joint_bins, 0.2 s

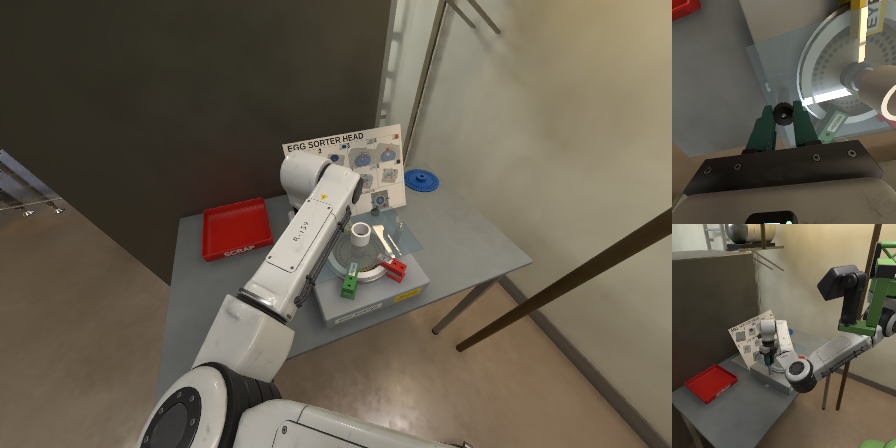R joints -54 65 91 113 114 99 -41, 819 26 978, 0 0 -100, -29 -96 0, 27. Torso joints 524. Base. Camera 509 154 1443, 57 -35 -75, -52 -85 0

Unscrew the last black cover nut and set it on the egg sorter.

130 115 117 127 137 141 46 0 128 128 128 128
